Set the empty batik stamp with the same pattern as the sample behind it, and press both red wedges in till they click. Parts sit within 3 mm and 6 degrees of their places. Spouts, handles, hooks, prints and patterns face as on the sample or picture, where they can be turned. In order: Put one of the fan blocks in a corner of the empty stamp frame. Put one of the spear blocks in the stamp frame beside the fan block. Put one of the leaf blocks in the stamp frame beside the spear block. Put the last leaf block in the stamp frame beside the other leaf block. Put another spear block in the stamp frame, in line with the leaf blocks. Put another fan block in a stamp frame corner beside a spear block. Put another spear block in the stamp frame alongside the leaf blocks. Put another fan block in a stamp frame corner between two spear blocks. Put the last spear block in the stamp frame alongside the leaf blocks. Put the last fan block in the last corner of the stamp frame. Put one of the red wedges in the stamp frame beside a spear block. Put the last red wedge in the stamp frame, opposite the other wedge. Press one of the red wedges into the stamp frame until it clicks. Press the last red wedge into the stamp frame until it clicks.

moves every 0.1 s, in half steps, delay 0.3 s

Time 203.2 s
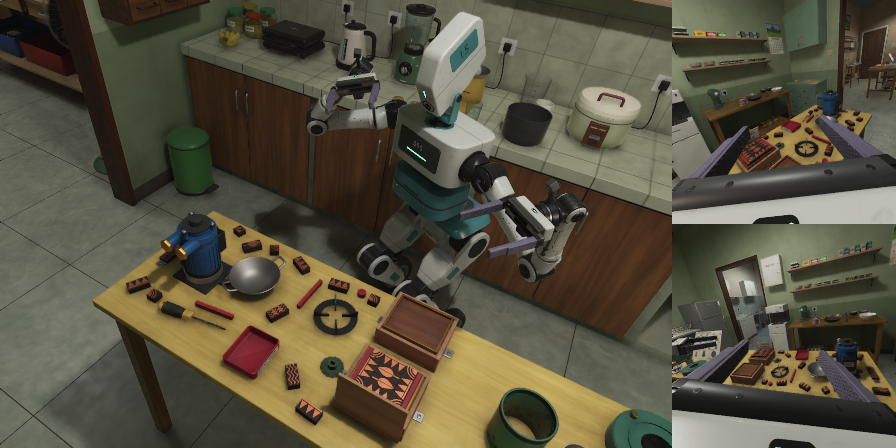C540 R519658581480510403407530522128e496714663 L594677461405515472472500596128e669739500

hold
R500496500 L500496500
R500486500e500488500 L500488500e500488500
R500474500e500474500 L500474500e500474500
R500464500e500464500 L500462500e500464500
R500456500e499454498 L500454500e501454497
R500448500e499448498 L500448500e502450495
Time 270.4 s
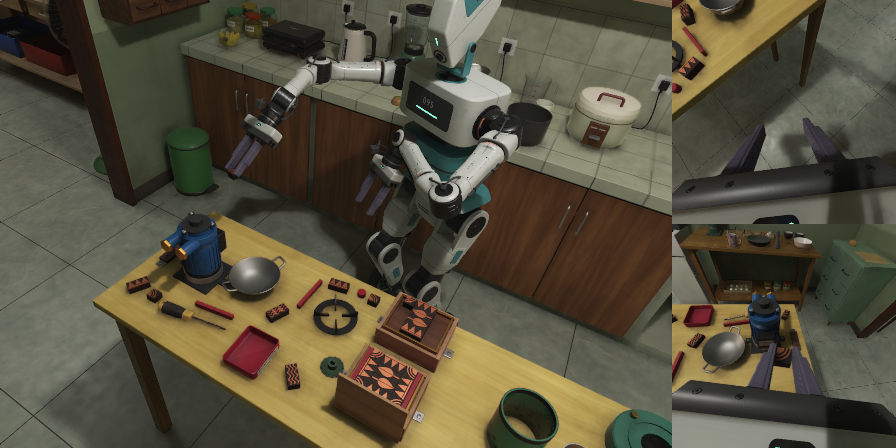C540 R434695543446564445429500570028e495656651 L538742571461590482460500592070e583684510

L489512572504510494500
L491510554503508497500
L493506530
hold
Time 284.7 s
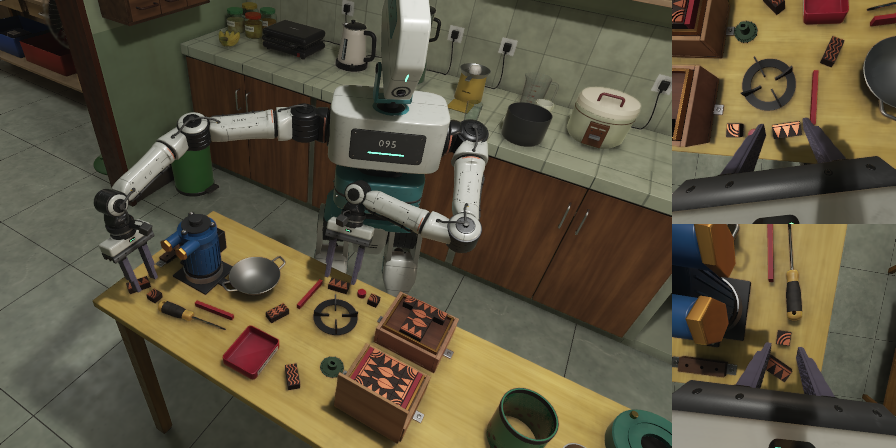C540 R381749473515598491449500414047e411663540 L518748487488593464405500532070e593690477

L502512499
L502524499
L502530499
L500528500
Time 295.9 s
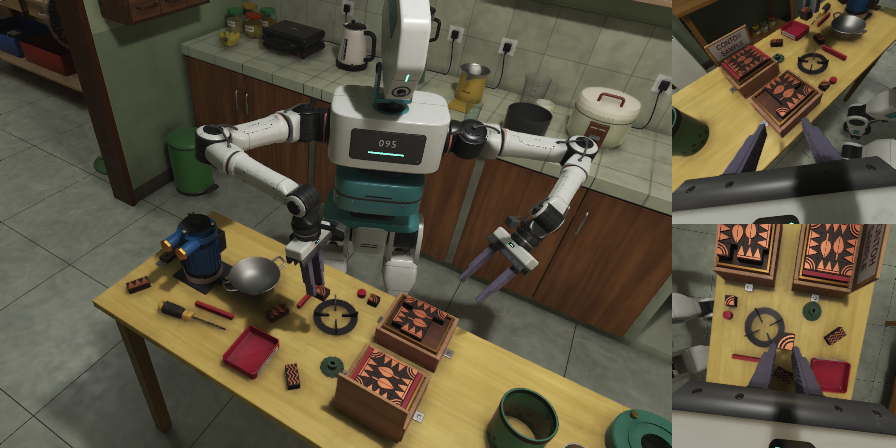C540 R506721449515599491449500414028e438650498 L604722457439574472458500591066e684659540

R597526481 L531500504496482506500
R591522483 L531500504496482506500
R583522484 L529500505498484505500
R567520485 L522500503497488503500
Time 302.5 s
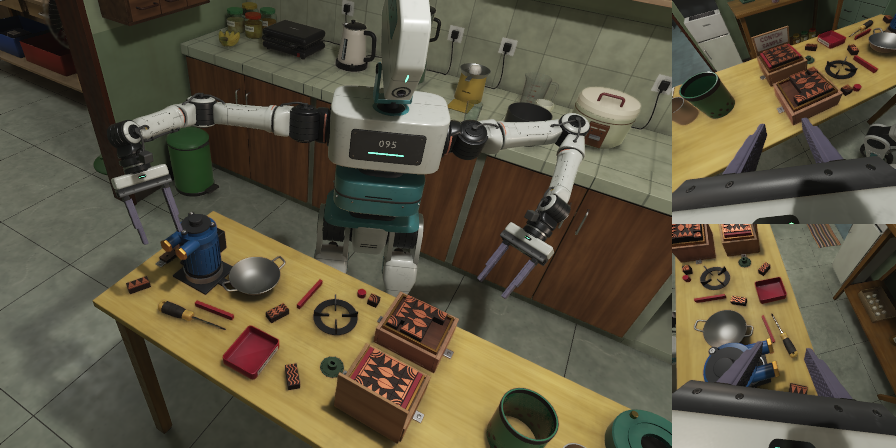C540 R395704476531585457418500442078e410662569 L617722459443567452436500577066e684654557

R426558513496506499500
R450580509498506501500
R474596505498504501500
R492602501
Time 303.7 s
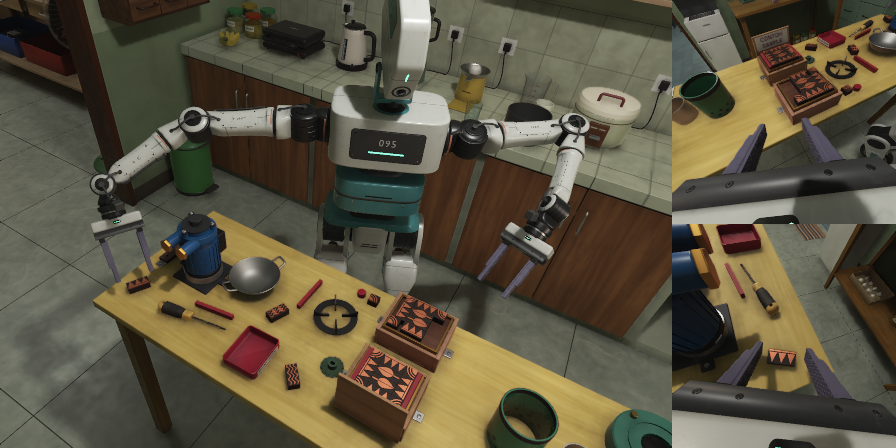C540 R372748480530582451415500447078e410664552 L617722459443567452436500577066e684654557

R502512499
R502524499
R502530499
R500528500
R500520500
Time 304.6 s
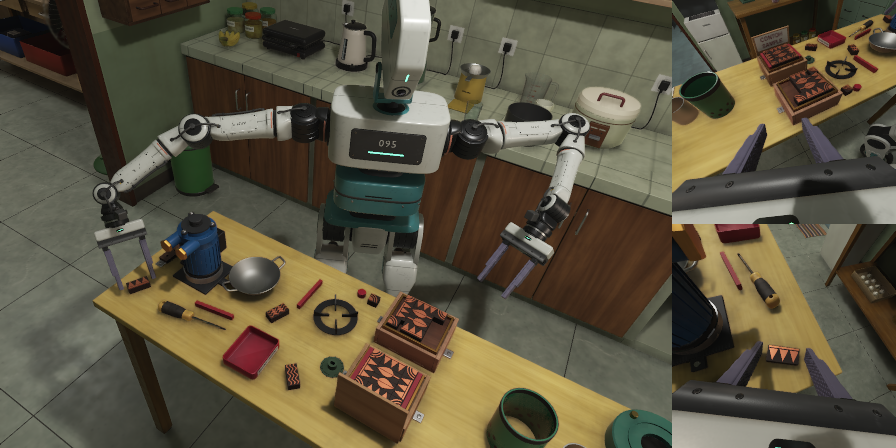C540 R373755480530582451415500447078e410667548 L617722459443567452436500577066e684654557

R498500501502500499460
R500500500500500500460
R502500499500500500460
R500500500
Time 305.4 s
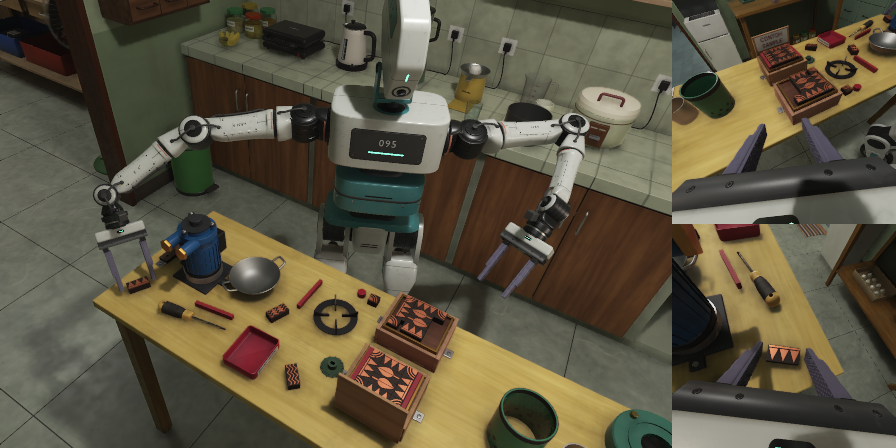C540 R373755480530582451415500447078e410667547 L617722459443567452436500577066e684654557

R500500500500500500490
R500500500500500500490
R500500500500500500490
hold
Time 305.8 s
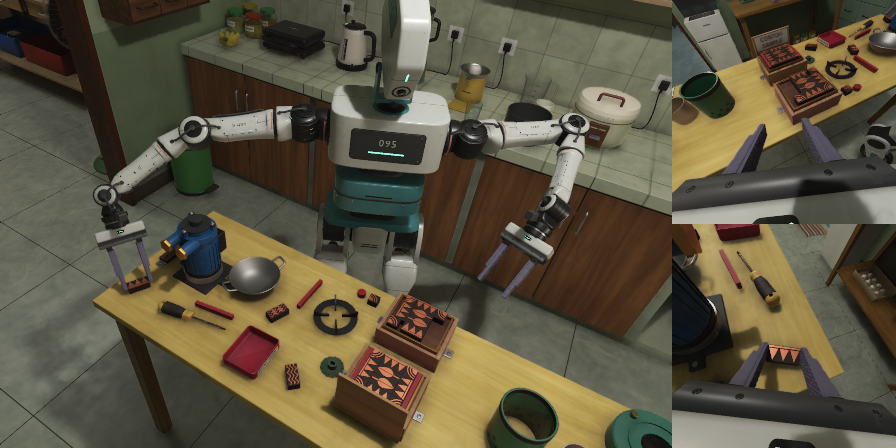C540 R373755480530582451415500447058e410668547 L617722459443567452436500577066e684654557

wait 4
R500482500
R500462500
R500444500
R500430500
R500416500
R500404500
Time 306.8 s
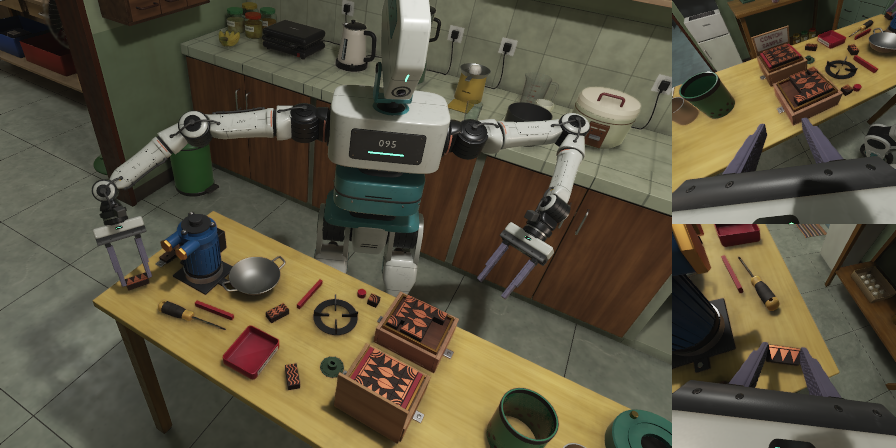C540 R373748480530582451415500447058e410664552 L617722459443567452436500577066e684654557

R500396500
R506394500
R524402496500496500500
R547414490e503504527
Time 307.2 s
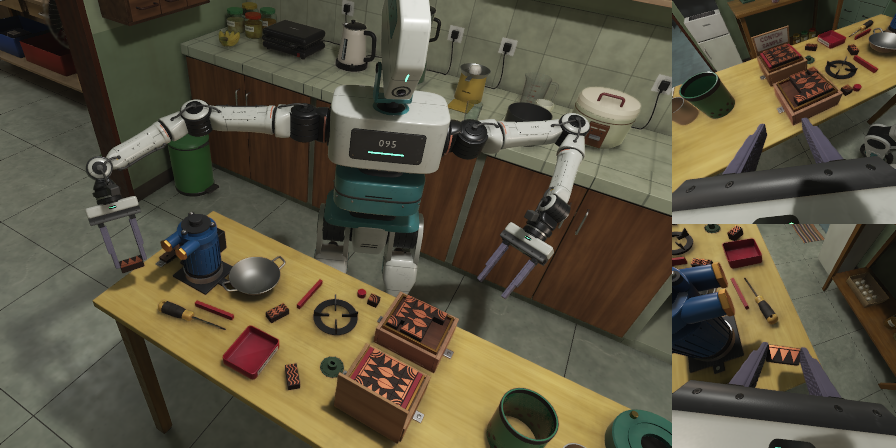C540 R372728480530582451415500448058e409661560 L617722459443567452436500577066e684654557

R573430483499494498500e502512531 Le503504501
R591448481499494498500
R600466478499492498500
R605482478499492498500
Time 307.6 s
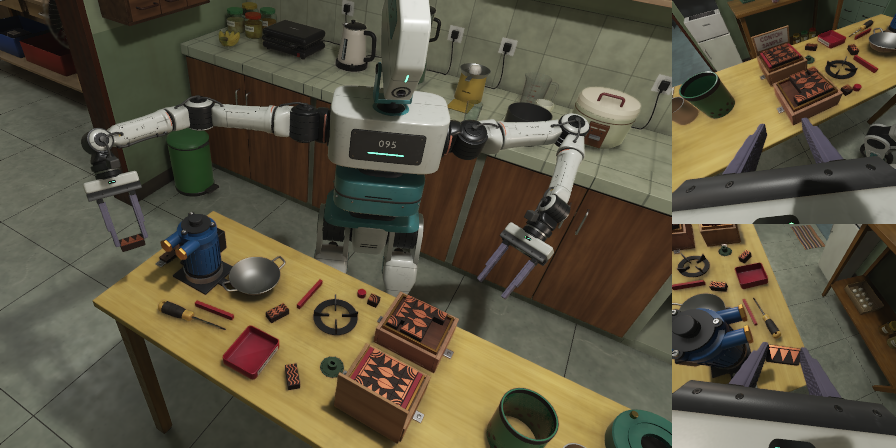C540 R382708478531582452416500445058e410662567 L617722459443567452436500577066e684654557

R608490477499492498500
R608496477501492497500
R608500477499492498500
R608506477499492498500e502504493
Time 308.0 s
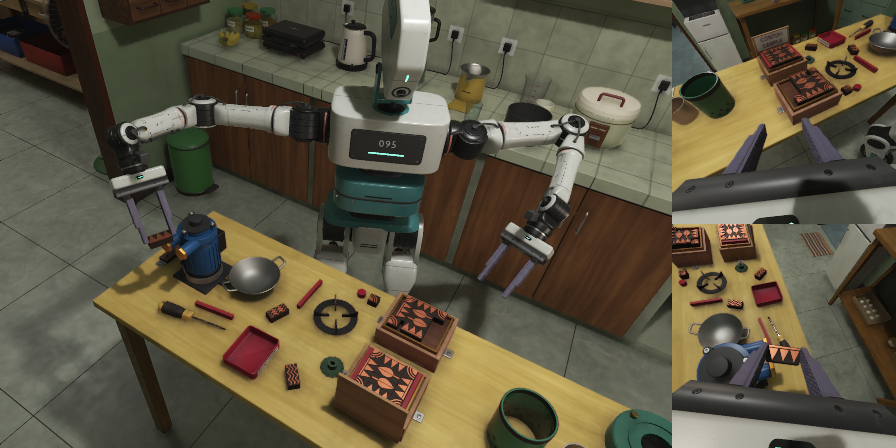C540 R405703473533582454419499441058e411663572 L617722459443567452436500577066e684654557

R608510477499492498500
R608510475499492498500
R607514478499492498500
R607512478499492498500
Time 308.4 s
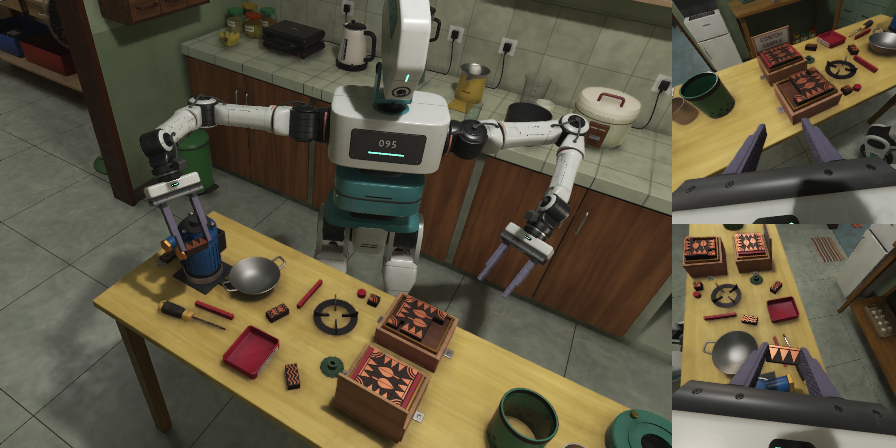C540 R428704467536582456422499437058e410663571 L617722459443567452436500577066e684654557

R607512478500492500500
R607514478500494500500
R607514478499494498500
R605514478499492498500
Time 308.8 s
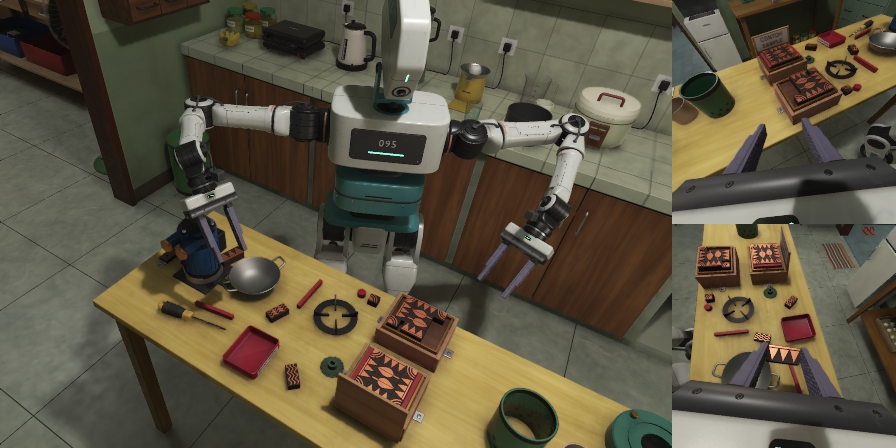C540 R452707462538582458426500432058e409660563 L617722459443567452436500577066e684654557

R605514478500492500500
R606514476500494500500e510480420
R607516478499494498500e516476418
R605516478499492498500
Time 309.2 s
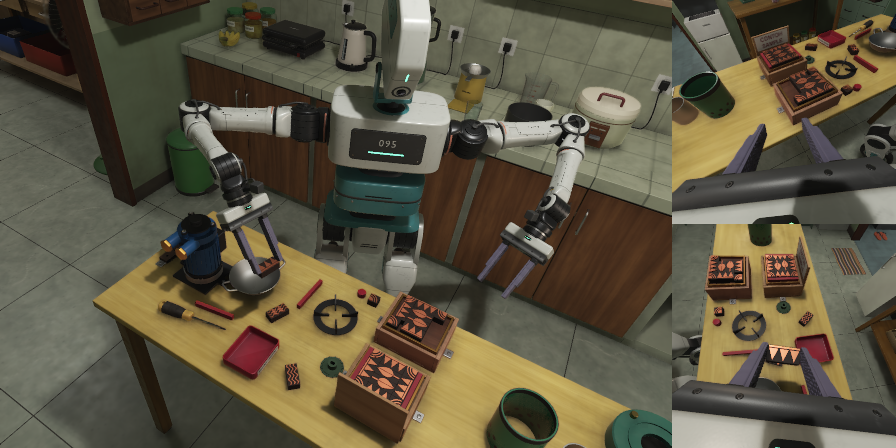C540 R475710457540582460430500429058e410658549 L617722459443567452436500577066e684654557

R605516478500492500500
R604516476500494500500
R604518476497494499500
R605518478497492499500e558492410
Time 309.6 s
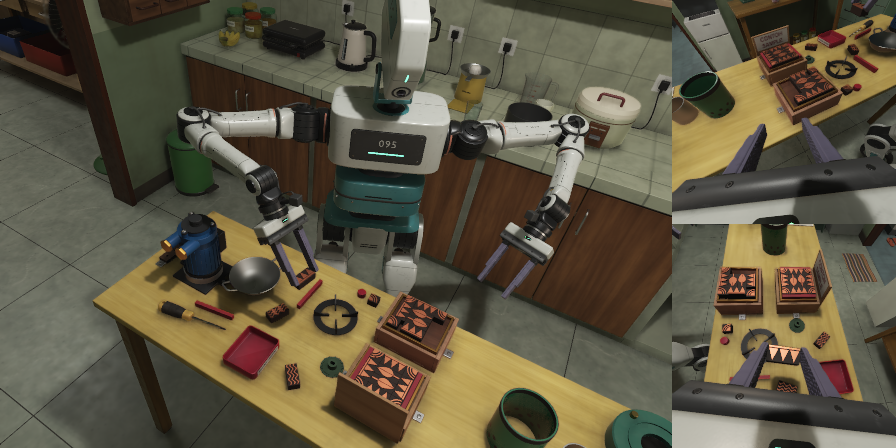C540 R499714452543582463434501425058e415653528 L617722459443567452436500577066e684654557

R604518476499492498500e563488414
R602520477500494500500e569496419
R602520477500494500500e579508422
R604520476498494501500e583510429
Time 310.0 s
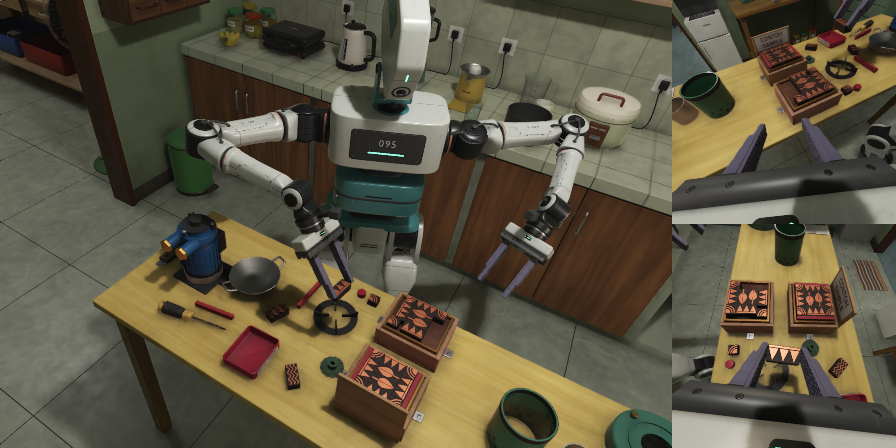C540 R522718447545582465438500421058e428651508 L617722459443567452436500577066e684654557

R604520476497494499500e583508439
R602520477497492499500
R602520477500492500500
R601520475500494500500
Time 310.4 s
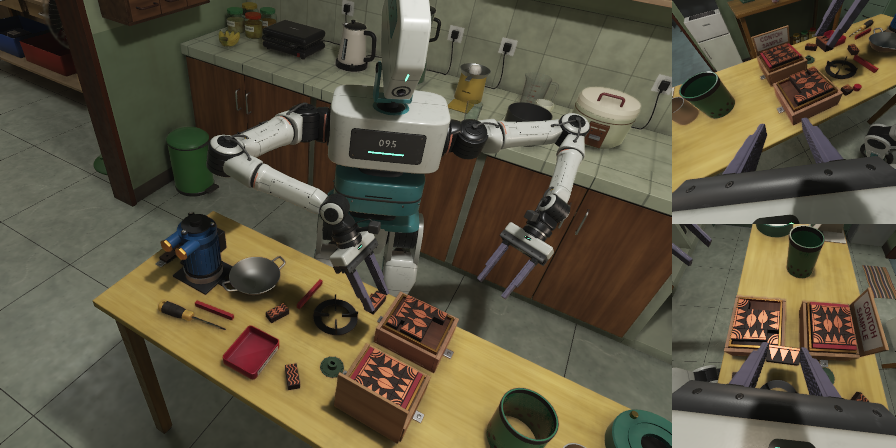C540 R546723442546582467442500419058e446652492 L617722459443567452436500577066e684654557

R596520477499494498500
R586518479497494499500
R570518482
R550516485498498501500
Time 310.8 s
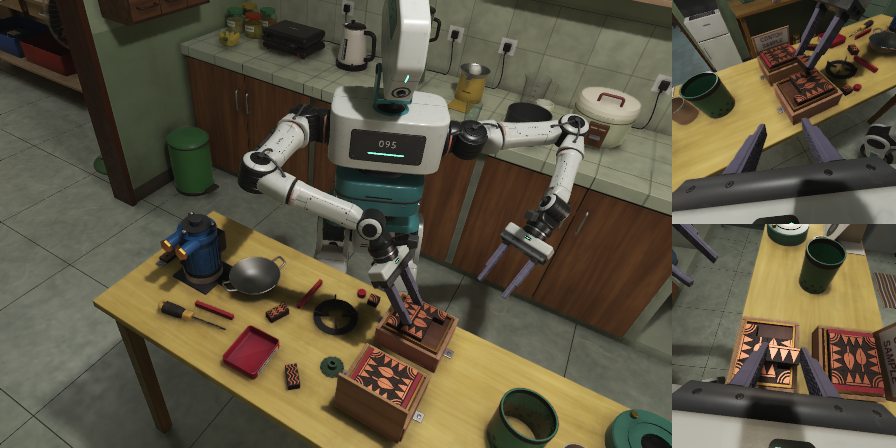C540 R568728438548582470447501415058e466657483 L617722459443567452436500577066e684654557

R525512491
hold
R499500498
hold
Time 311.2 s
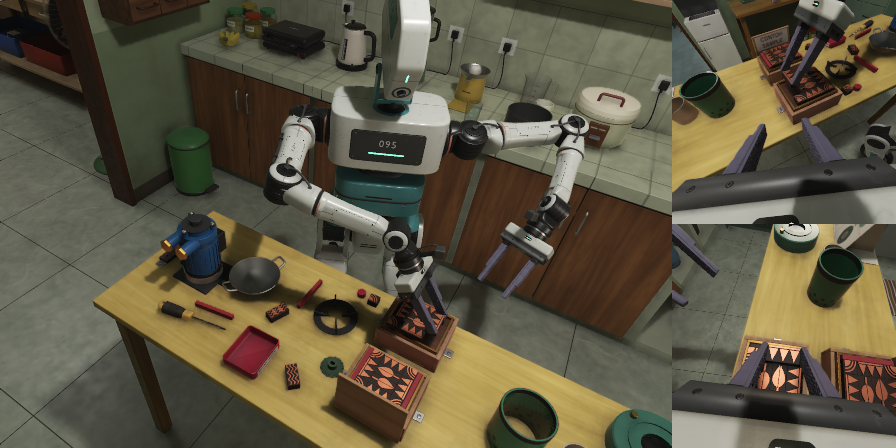C540 R580731435549582471449500414058e478661480 L617722459443567452436500577066e684654557

R499502498e500494500
R497514499
R497526499
R496528501
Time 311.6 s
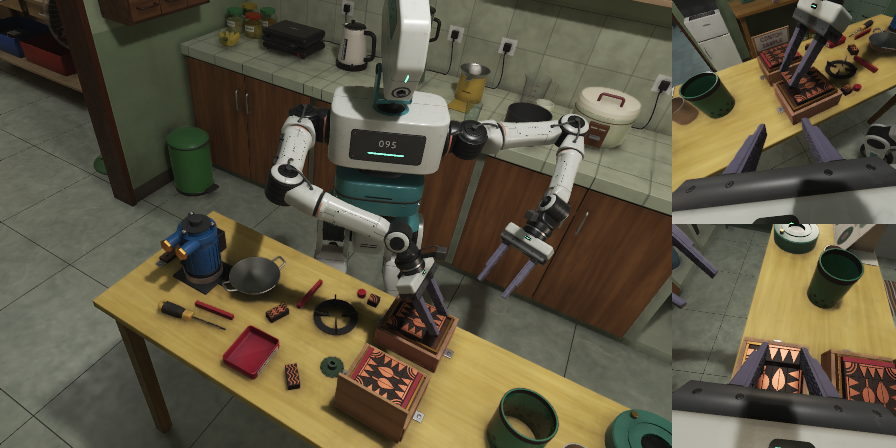C540 R580732435549582470449500414058e478660480 L617722459443567452436500577066e684654557

R494518502499500498500
R494516502
R498518501
R500518500
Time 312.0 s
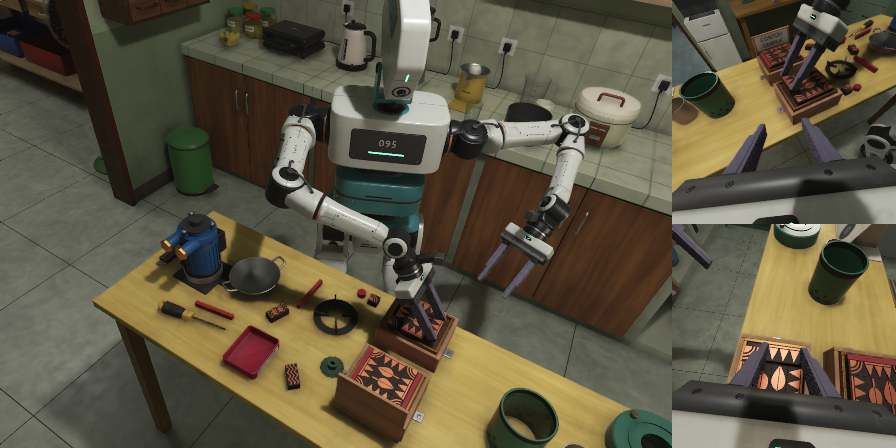C540 R579736435549582470448500414058e478663480 L617722459443567452436500577066e684654557

R500514500500500500510
R500506500500500500507
hold
hold
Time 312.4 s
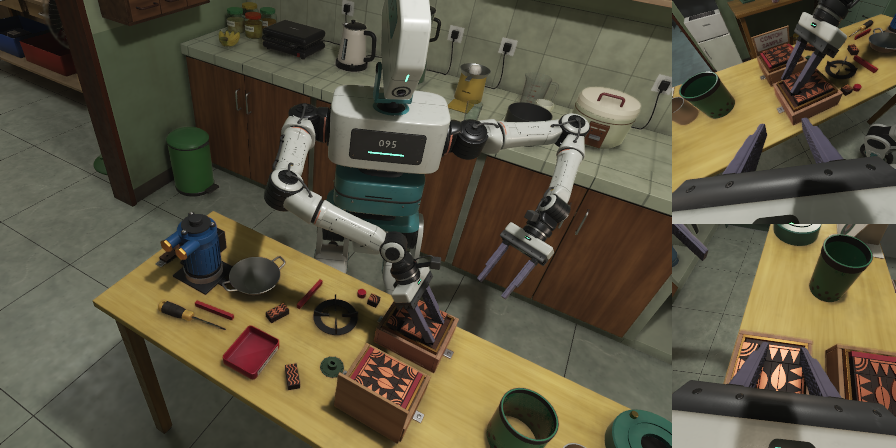C540 R579740435549582470448500414058e478665481 L617722459443567452436500577066e684654557

hold
hold
hold
hold
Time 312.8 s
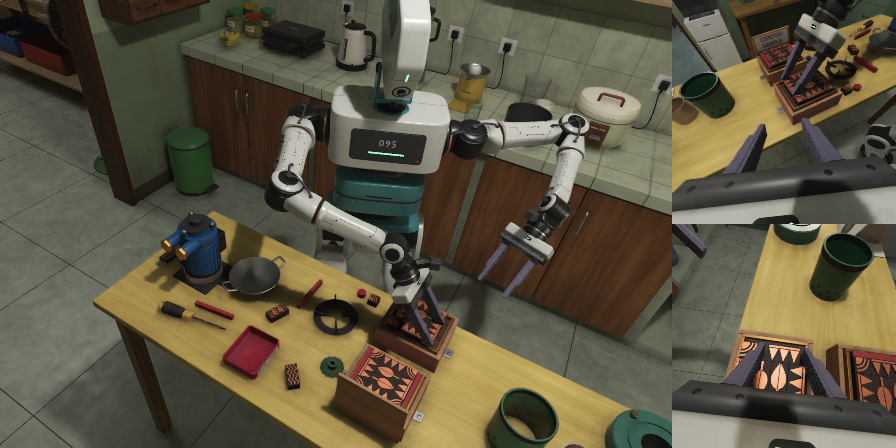C540 R579740435549582470448500414066e478665481 L617722459443567452436500577066e684654557

R498484501 L492500494500500500482
R494466502501498502500 L482500491500498500500
R476460504501492502500 L475500488499496498500
R456462509503484503540 L469500485501496497500
R431468514504476505540 L461500480503496497500
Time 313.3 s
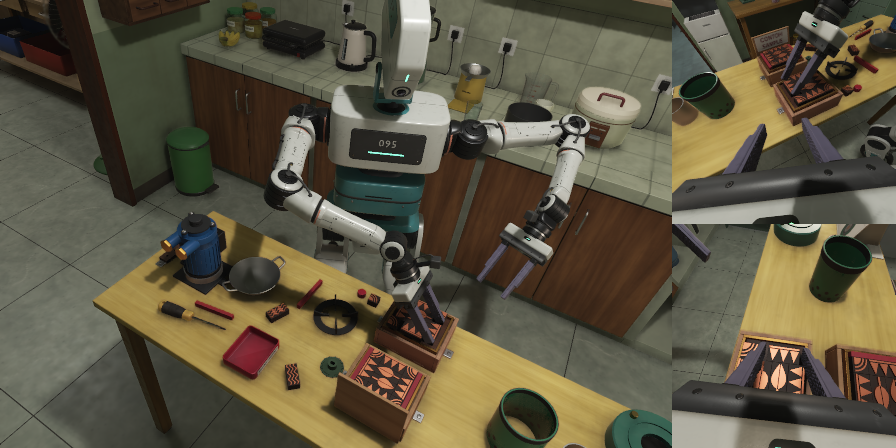C540 R579737435549582471449500414065e477663481 L615722458443567452435500576066e684654555

R414476515505470507540 L456500477503494497500
R404480517503466508540 L452500477502494499500
R399480520503464508540 L452500477502494499500
R397480521503466509527 L450500477501492497500
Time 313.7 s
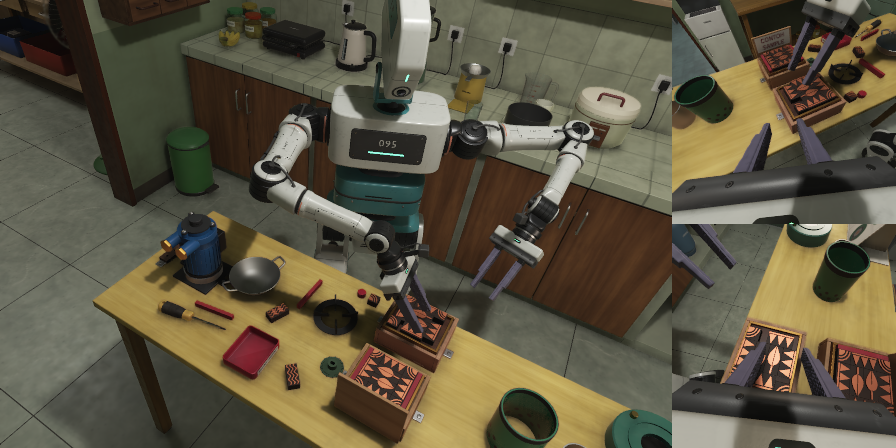C540 R564730438550584481464500407079e464660483 L607722453447569451433500574048e685656546

R397480519503466509500 L448500478503492497500
R396480517501464510500 L448502480503492497500
R394482518501464510500 L449502482503492497500
R394482518501464510500e461486526 L448502484501492497500
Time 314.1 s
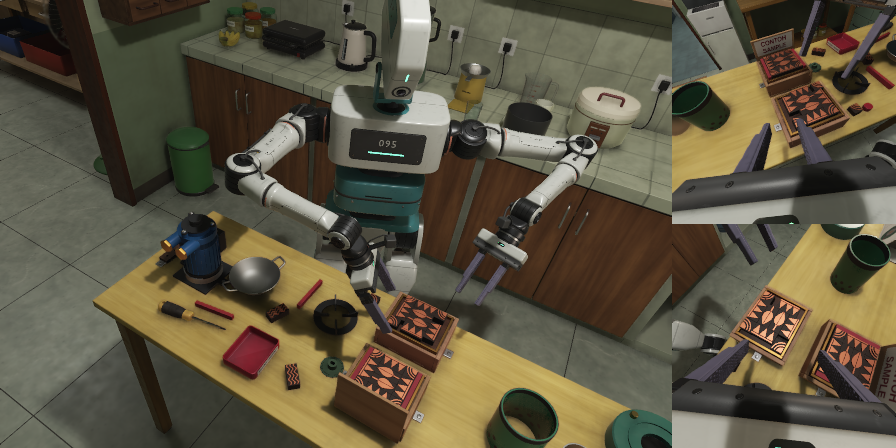C540 R542725442548587495489500401128e449660490 L596722449450571450429500571048e683662533

R394484518500466511500 L447504487501492497500
R393484516500466511500 L446504491504492499500
R391484517499464509500 L446506496504492499500
R391486517497464510500 L447506499503492497500
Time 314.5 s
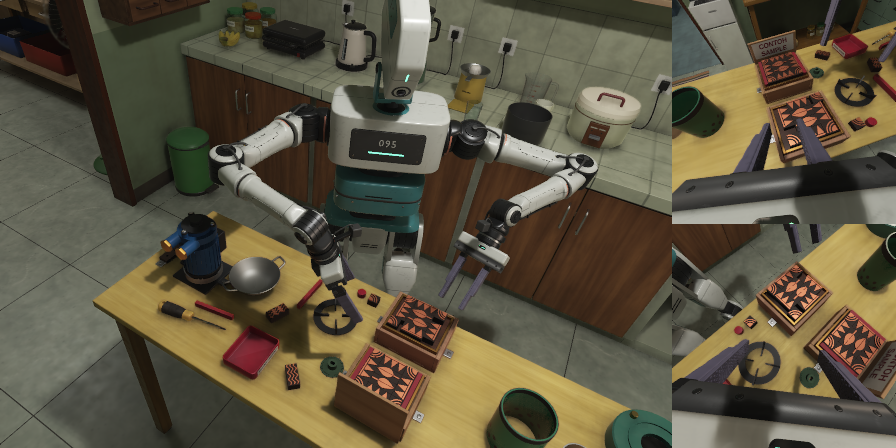C540 R519721446542591506516499401128e439657496 L584723445455573448425501566048e679669519

R393488516497464510500 L447508506503492497500
R393488516497464510500 L447510512503492497500
R393488514497466510500e476486528 L448512516505492496500
R393490514495466510500e478482527 L450512520504492499500
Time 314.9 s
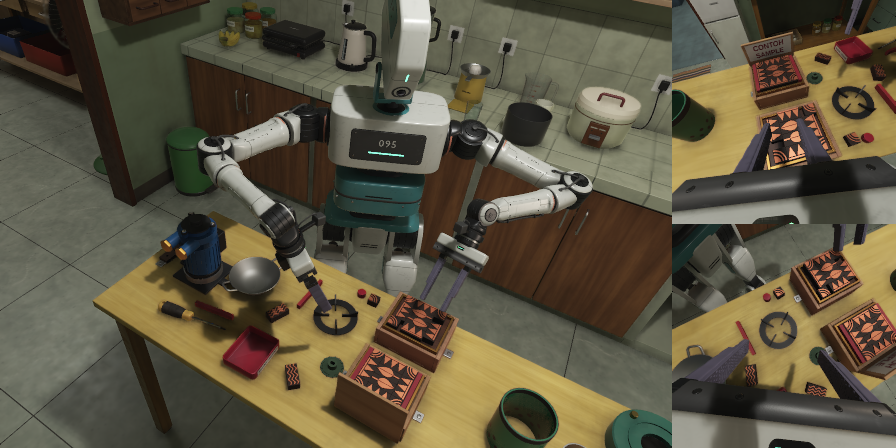C540 R495717450533593515542499409128e432656503 L572724445460575448421500562048e671675505

R393490514494464508500 L453512523504492499500e450518454
R391490515494464508500 L455512528503492497500
R391492515494464508500 L456512532503494497500
R392494512494464508500 L457516536506494498500
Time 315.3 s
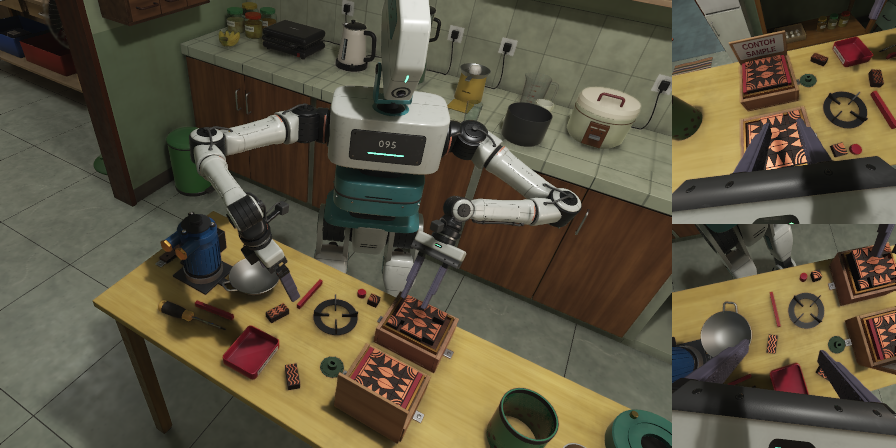C540 R472715453523596518565499424128e426654510 L561727449464577448417500556048e660680494

R394492512494464506500 L460514537504492499500
R392494512493464505500 L463514538503492497500
R396502513491466505500 L463516540503494497500
R423534510493474505500 L465520540504494499500
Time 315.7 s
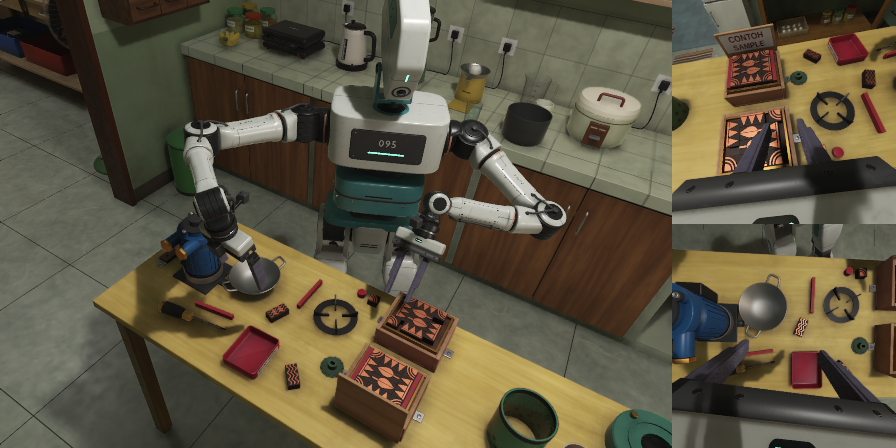C540 R448713456513597519583500444128e421653516 L552730457469579448414500552048e648686486

R453568506497484503500 L468524536504494499500
R477592502 L473534533504494499500
R494602500499498503500 L478542527502496499500
R500598500 L487546517502498499500
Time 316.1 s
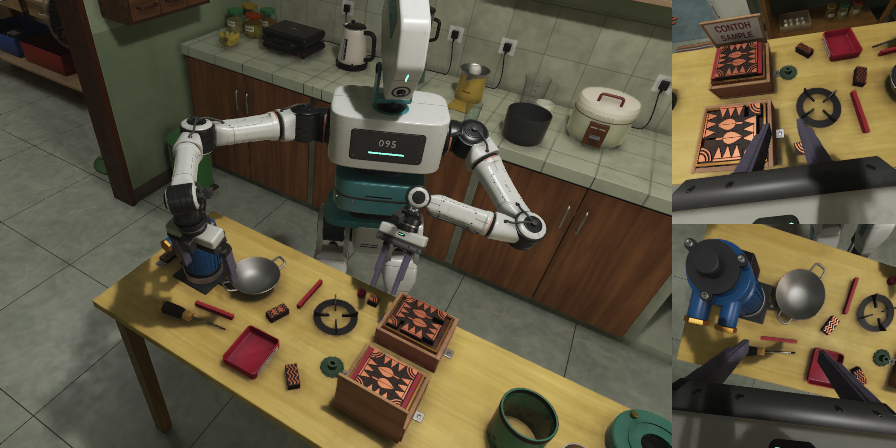C540 R431720459507598516592499462128e418656522 L544734465473581448412500547048e635692482

R502588499e506522492 L496546506e499516509
R501574497e505516490 L498540501e505508507
R502556499 L500530500
R500530500 L501516502
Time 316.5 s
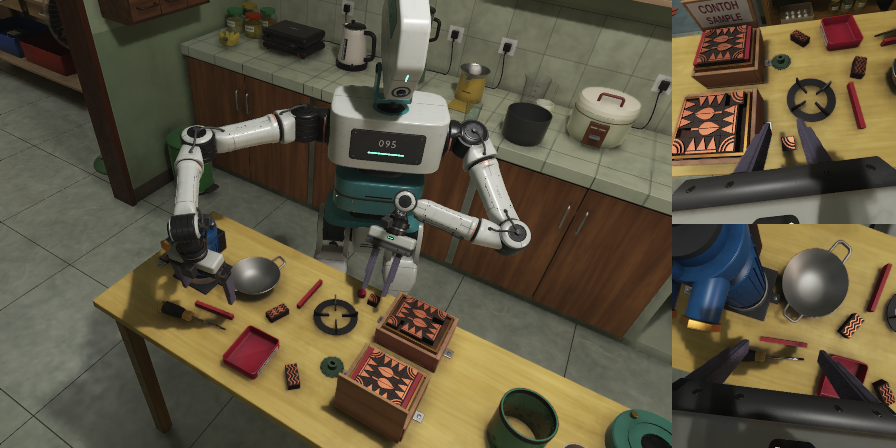C540 R430741459506598516593500462128e418663521 L541744469474582449411500545048e630698483

hold
R500500500500500500500
hold
L500502500
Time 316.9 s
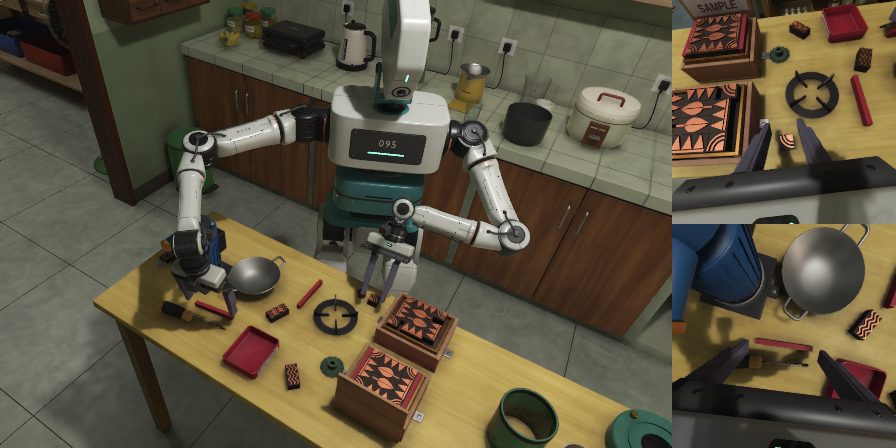C540 R430749458506598516593500462128e419665520 L541748469474582449411500545048e631699484

L500512500
L500524500
L500528500
L500526500
L500520500
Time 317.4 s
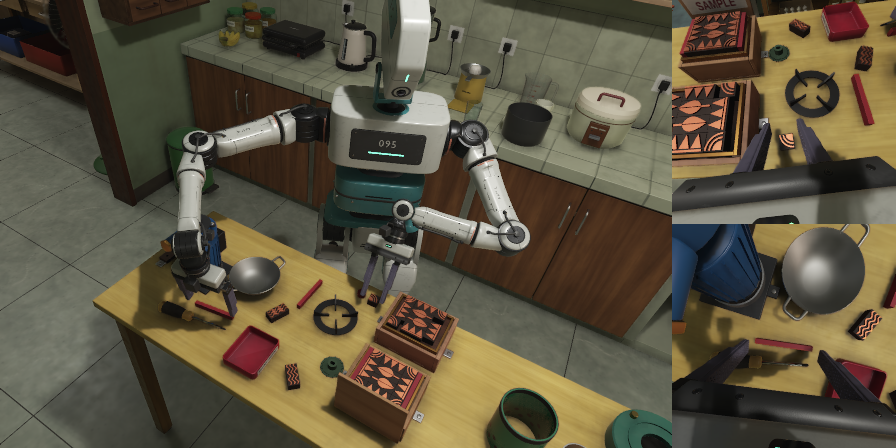C540 R430749459506598516593500462128e419665520 L541751469474582449411500545048e631700485

L500514500
L500506500
hold
hold
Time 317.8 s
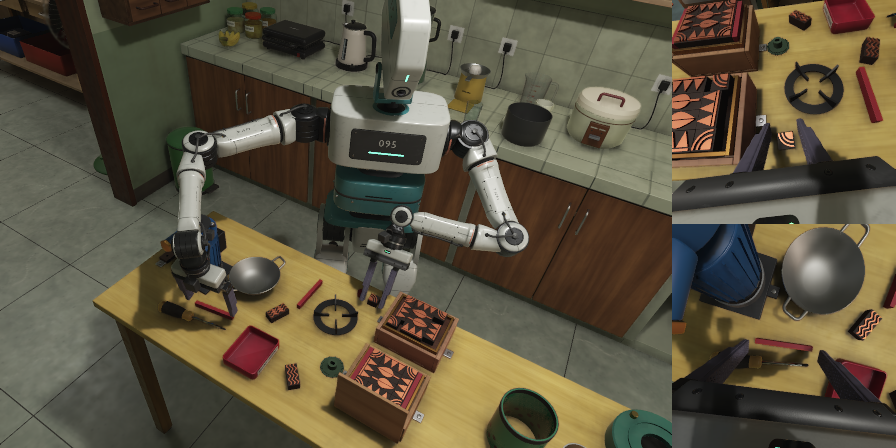C540 R430749459506598516593500462128e419665520 L541755469474582449411500545048e632702486

L500500500500500500460
L500500500500500500460
L500500500500500500460
L500500500500500500460
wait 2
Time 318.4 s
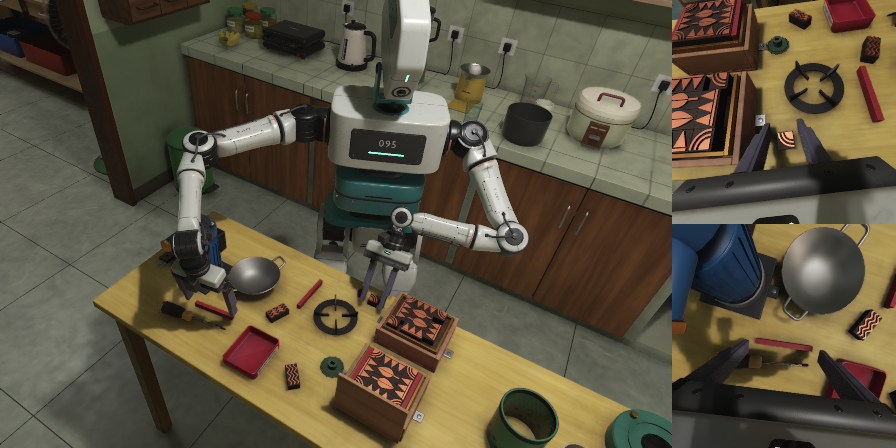C540 R430749459506598516593500462128e419665520 L541755469474582449411500545030e632702486

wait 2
L500484500
L501464497500498500500
L507448491500492500500
L513440483500486500500
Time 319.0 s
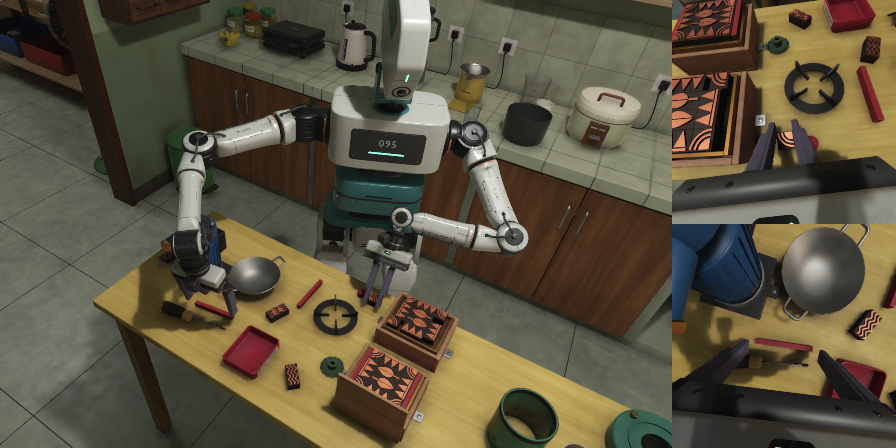C540 R430749459506598516593500462128e419665520 L541754469474582449411500545029e632701486

L520432472500478500500e484460472
L527430463500470500500e481428458
L530434458500464500500e481420458
L532444457499462498500e481422464
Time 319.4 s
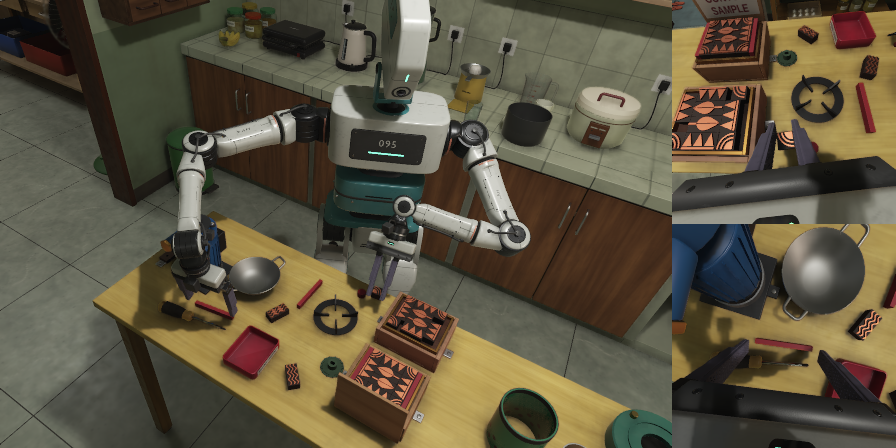C540 R430749459506598516593500462128e419665520 L544741465479582446407500536029e630696482

L534458457499464498500e489432474
L532472457500464500500e492438482
L532484457500462500500e490440484
L532492459500464500500e490446489
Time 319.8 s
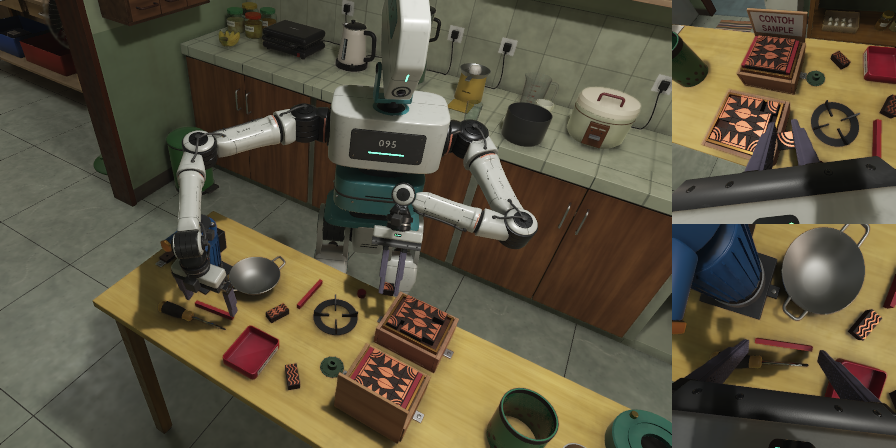C540 R430749459506598516593500462128e419665520 L551729456495582443400500509029e627679474

L532496459500464500500e493452492
L532498459500464500500e492464494
L533500461500464500500e490464495
L533502461500464500500e486476496
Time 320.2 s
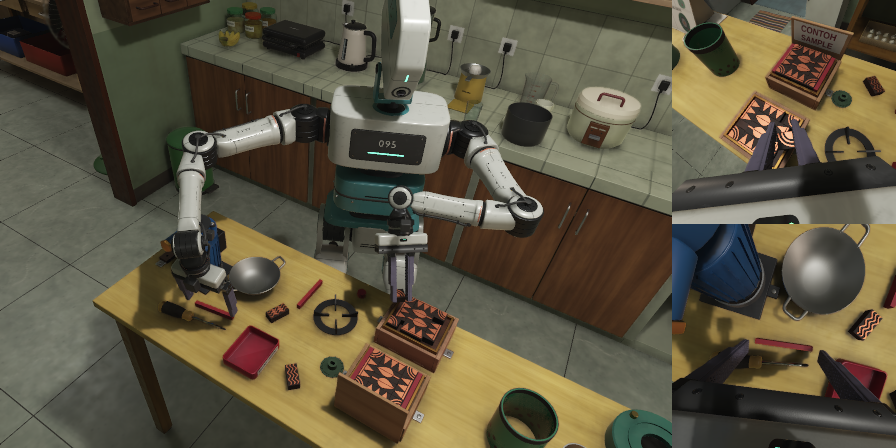C540 R430749459506598516593500462128e419665520 L558726447511582444402500481029e625667472

L530502460500464500500e489494498
L531504462500464500500e486488496
L532506464500464500500e483482495
L531504462500464500500e484490497
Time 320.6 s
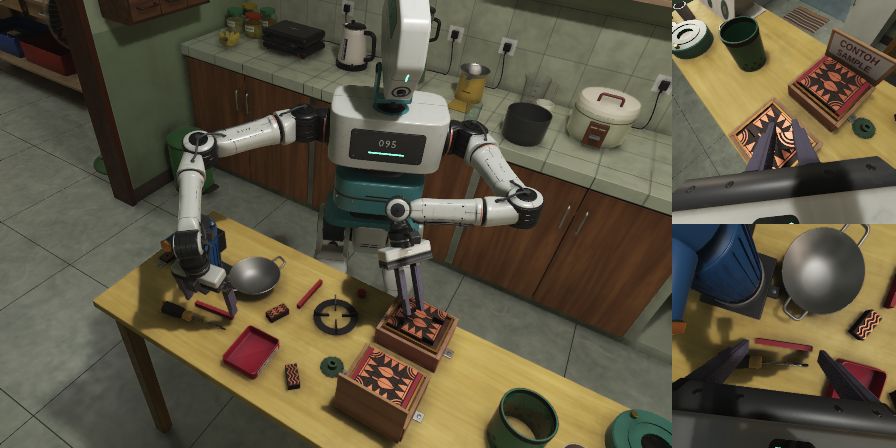C540 R430749458506598516593500462128e419664520 L565726438526582449411500454029e622662471

L531506462500464500500
L532510464500466500500
L529510467500468500500
L525508468497470499500
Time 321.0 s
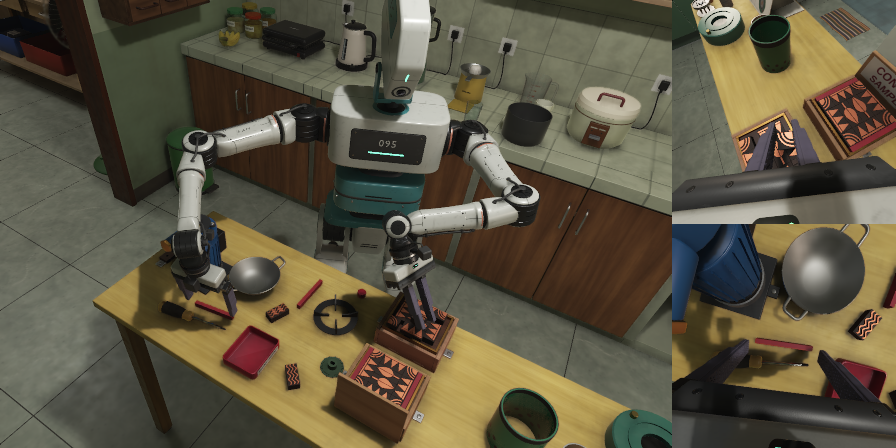C540 R430749459506598516593500462128e419665520 L572728429539582459427500431029e619660470

L521510474497474499500
L516512480500480500500
L507508489
L501502497498498501500
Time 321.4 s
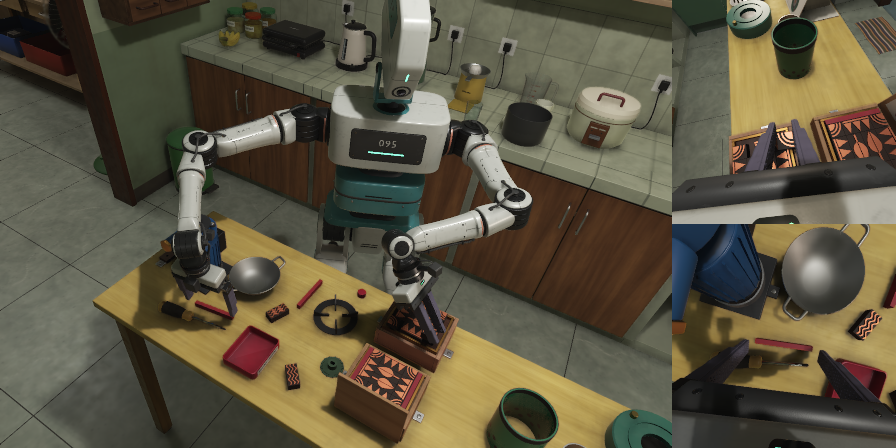C540 R430749459506598516593500462128e419665520 L578730423548582469445500416029e615663470

hold
hold
R500512500 L500516500
R500524500 L500528500
